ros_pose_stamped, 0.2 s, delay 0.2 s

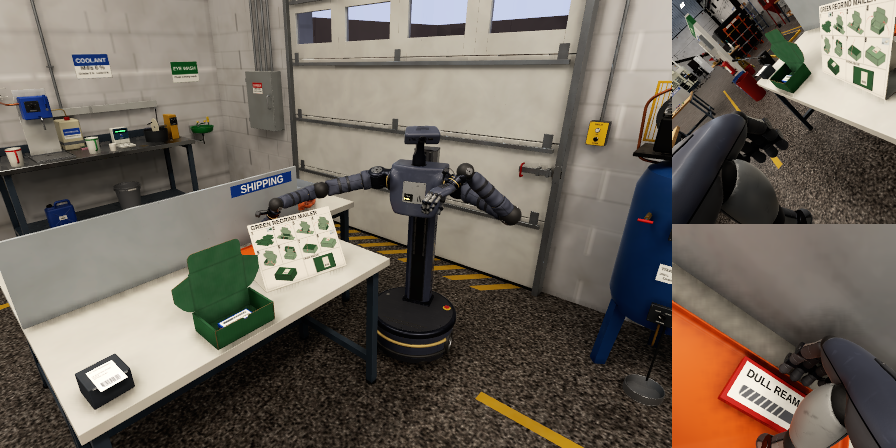R 534 -676 841, 5 11 -99, -33 -94 -12, 67, tips 15 6 124, 22 88 126, 4 87 126, -12 88 122, -27 90 109. L 481 184 1107, 20 -16 -97, -74 62 -26, 66, tips 15 -6 124, 21 -87 125, 4 -87 125, -13 -88 122, -27 -90 109. Base. Camera 2137 563 1739, -82 -42 -38, -45 89 -2
right_pose: {position: {x: 0.5344, y: -0.6763, z: 0.8408}, orientation: {x: -0.984, y: 0.168, z: -0.018, w: 0.059}}
right_gripper: {position: 0.0671}
right_thumb: {thumb_x: 0.0148, thumb_y: 0.0056, thumb_z: 0.1243}
right_index: {index_x: 0.0215, index_y: 0.0880, index_z: 0.1258}
right_middle: {middle_x: 0.0040, middle_y: 0.0875, middle_z: 0.1256}
right_ring: {ring_x: -0.0121, ring_y: 0.0884, ring_z: 0.1218}
right_little: {little_x: -0.0272, little_y: 0.0898, little_z: 0.1086}
left_pose: {position: {x: 0.4811, y: 0.1843, z: 1.1070}, orientation: {x: -0.421, y: 0.897, z: -0.118, w: 0.057}}
left_gripper: {position: 0.0665}
left_thumb: {thumb_x: 0.0151, thumb_y: -0.0060, thumb_z: 0.1243}
left_index: {index_x: 0.0209, index_y: -0.0875, index_z: 0.1253}
left_middle: {middle_x: 0.0036, middle_y: -0.0874, middle_z: 0.1253}
left_ring: {ring_x: -0.0127, ring_y: -0.0878, ring_z: 0.1217}
left_little: {little_x: -0.0274, little_y: -0.0895, little_z: 0.1087}
base: {forward: 0.0000, left: 0.0000, turn_left: 0.000}

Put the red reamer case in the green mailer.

right_pose: {position: {x: 0.5397, y: -0.6620, z: 0.8339}, orientation: {x: -0.984, y: 0.168, z: -0.019, w: 0.058}}
right_gripper: {position: 0.0667}
right_thumb: {thumb_x: 0.0148, thumb_y: 0.0054, thumb_z: 0.1243}
right_index: {index_x: 0.0216, index_y: 0.0878, index_z: 0.1258}
right_middle: {middle_x: 0.0040, middle_y: 0.0873, middle_z: 0.1255}
right_ring: {ring_x: -0.0120, ring_y: 0.0883, ring_z: 0.1218}
left_pose: {position: {x: 0.4808, y: 0.1843, z: 1.1071}, orientation: {x: -0.421, y: 0.897, z: -0.118, w: 0.057}}
left_gripper: {position: 0.0659}
left_thumb: {thumb_x: 0.0150, thumb_y: -0.0063, thumb_z: 0.1243}
left_index: {index_x: 0.0209, index_y: -0.0881, index_z: 0.1253}
left_middle: {middle_x: 0.0036, middle_y: -0.0877, middle_z: 0.1253}
left_ring: {ring_x: -0.0127, ring_y: -0.0880, ring_z: 0.1217}
